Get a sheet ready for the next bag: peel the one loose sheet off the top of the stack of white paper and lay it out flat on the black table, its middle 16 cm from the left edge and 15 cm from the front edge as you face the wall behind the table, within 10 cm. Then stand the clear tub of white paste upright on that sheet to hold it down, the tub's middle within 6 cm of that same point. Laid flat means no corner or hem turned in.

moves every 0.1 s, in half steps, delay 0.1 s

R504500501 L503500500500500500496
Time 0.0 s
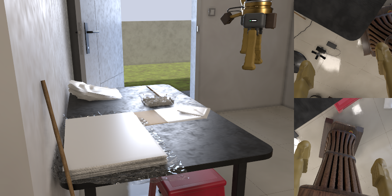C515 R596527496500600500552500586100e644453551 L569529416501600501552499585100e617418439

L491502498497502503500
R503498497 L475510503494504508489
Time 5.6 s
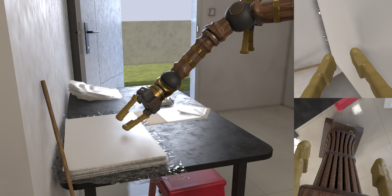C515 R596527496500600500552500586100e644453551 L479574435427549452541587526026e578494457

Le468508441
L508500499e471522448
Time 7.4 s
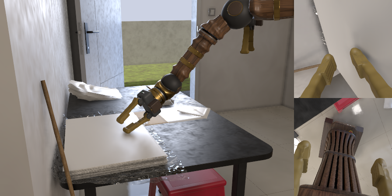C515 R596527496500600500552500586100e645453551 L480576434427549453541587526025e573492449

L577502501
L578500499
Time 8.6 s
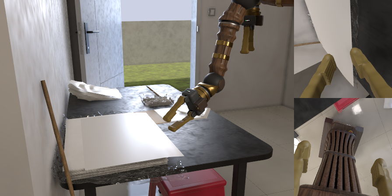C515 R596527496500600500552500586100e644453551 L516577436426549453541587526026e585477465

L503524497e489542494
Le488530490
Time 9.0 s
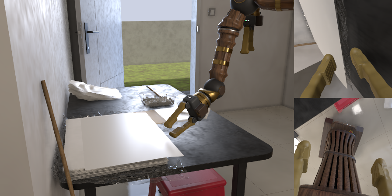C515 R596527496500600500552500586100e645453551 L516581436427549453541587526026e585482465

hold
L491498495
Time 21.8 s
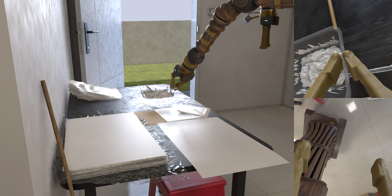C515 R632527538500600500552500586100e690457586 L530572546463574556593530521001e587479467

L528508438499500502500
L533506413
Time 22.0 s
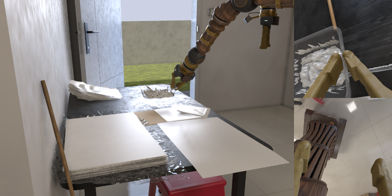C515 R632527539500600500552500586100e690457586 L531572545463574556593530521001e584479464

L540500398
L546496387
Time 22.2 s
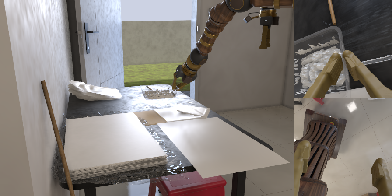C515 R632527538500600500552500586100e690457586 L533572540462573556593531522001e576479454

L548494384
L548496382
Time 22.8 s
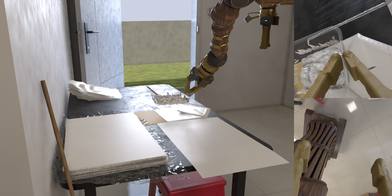C515 R632527538500600500552500586100e690457586 L544570510463573557593531521001e565478420

L547502376
L547504376496500499500e508520395
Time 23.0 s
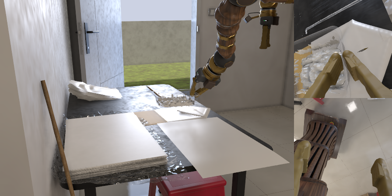C515 R632527539500600500552500586100e690457586 L547570500463574556593531521001e565478411

L546506377e517532382
L546506377496502499500e527536382
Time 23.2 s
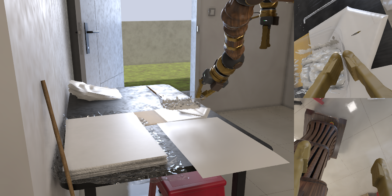C515 R632527539500600500552500586100e690457586 L551569489462574555593531521001e565479400

L549508377496500499500e537534383
L549506377496500499500e548532387
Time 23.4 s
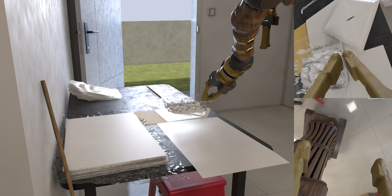C515 R632527538500600500552500586100e690457586 L555570479463575555593531521001e568483387

L548508379496500499500e560532389
L543514388e568532398
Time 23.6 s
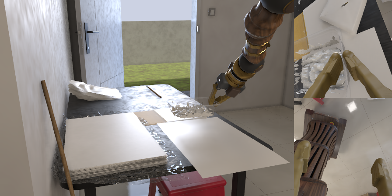C515 R632527539500600500552500586100e690457586 L559570468463575554593531521001e573486375

L539520405e567538415
L528526435497502500500e550544445
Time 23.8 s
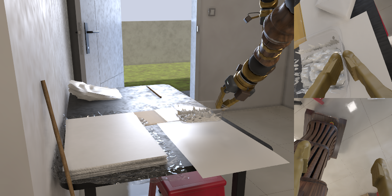C515 R632527538500600500552500586100e690457586 L562571458463576553593531520001e580489363

L518526463e527540473
L511528478e514542493
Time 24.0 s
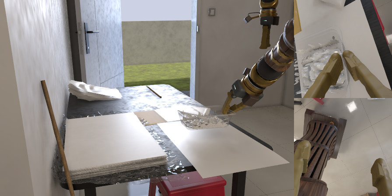C515 R632527538500600500552500586100e690457586 L565573451463576553593530520001e587493355

L507530485500500500500e507544501
L505530491e507550501
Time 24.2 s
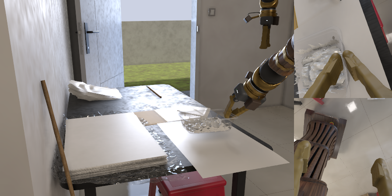C515 R632527538500600500552500586100e690457586 L566576449464577553593530519001e590496353

L502530494e503548505
L504522495e501540508
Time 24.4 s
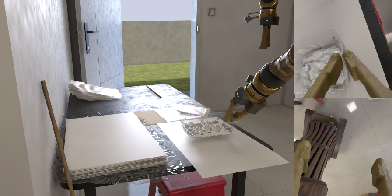C515 R632527538500600500552500586100e690457586 L566578448464577553593530519001e592499351

hold
hold
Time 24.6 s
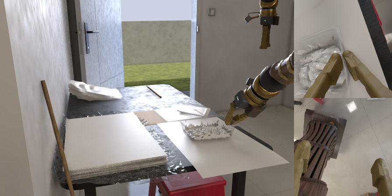C515 R632527538500600500552500586100e690457586 L567580448465577553594529520001e593502351

hold
hold
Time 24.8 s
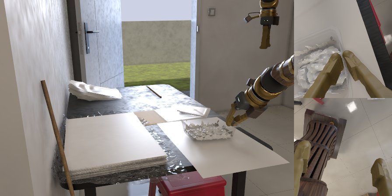C515 R632527538500600500552500586100e690457586 L567581448465577554594528520001e593502350

L495504496496500505530
L495506496
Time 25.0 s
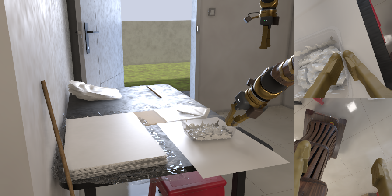C515 R632527538500600500552500586100e690457586 L567581448465577554594528520001e593502350

hold
hold
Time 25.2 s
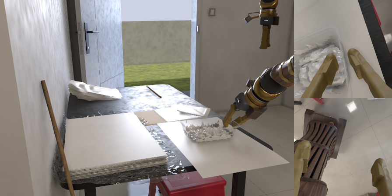C515 R632527538500600500552500586100e690457586 L567582448465577553594529521028e593503351

hold
L501496498
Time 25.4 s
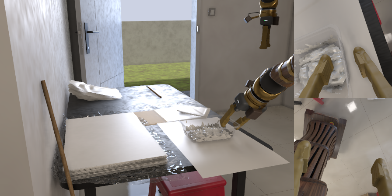C515 R632527538500600500552500586100e690457586 L566582448465577552594529521036e593503351

L505482494
L509464489
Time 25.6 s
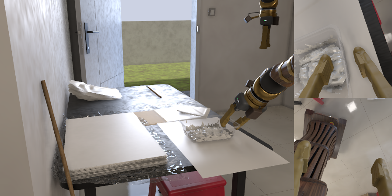C515 R632527538500600500552500586100e690457586 L567582448465577552594529520036e593503351

L511446483499502504500
L514436483500502503526
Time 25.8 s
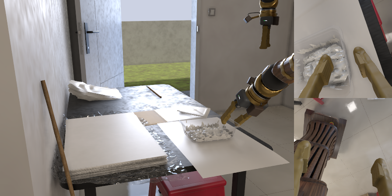C515 R632527538500600500552500586100e690457586 L567578447464577553593531520036e594501350

L512428489500500500500
L506418499500500500540
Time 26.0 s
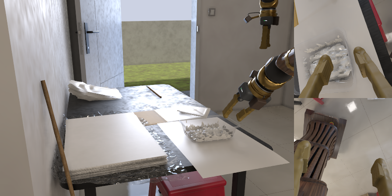C515 R632527538500600500552500586100e690457586 L568572445463577553593531519042e596497348

L500414510500500500540
L496416515500500500531
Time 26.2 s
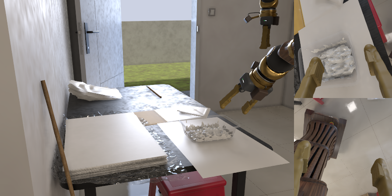C515 R632527538500600500552500586100e690457586 L568565446463577553593531519079e598494346

L494434513501500498500
L494452511
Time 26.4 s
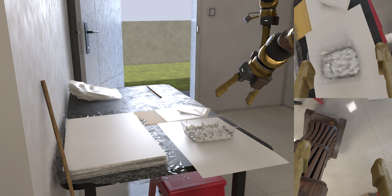C515 R632527538500600500552500586100e690457586 L567557447463577552593531520100e598491345

L502472510
hold
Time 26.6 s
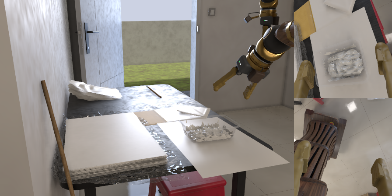C515 R632527538500600500552500586100e690457586 L565554448463577552593531520100e599491345

L510496503
hold
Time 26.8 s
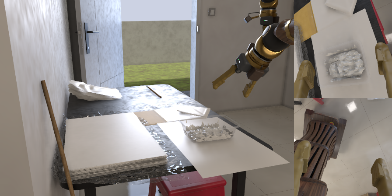C515 R632527538500600500552500586100e690457586 L565553448463577552593531520100e598491345

hold
hold
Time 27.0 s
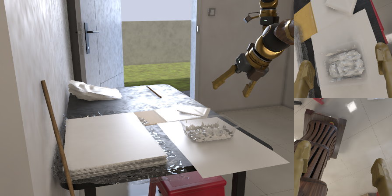C515 R632527538500600500552500586100e690457586 L565553448463577552593531520100e598491345

hold
hold
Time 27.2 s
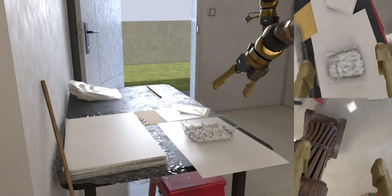C515 R632527538500600500552500586100e690457586 L565553448463577552593531520100e598491345

hold
hold
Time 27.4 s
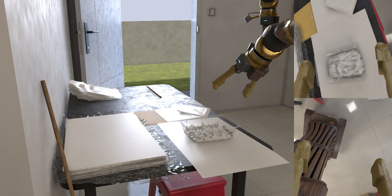C515 R632527538500600500552500586100e690457586 L565553448463577552593531520100e598491345

done
